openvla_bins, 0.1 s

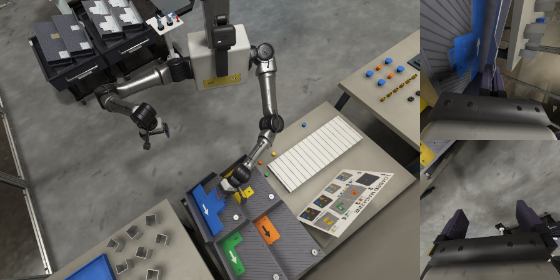R -245 -22 1080, 8 44 89, -98 17 0, 94. L 46 284 1187, -61 72 34, -66 -22 -72, 1. Base. Camera 1385, -8 -44 -89

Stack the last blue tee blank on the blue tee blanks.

128 128 128 128 128 128 255 128 129 129 128 128 128 0 128 128 128
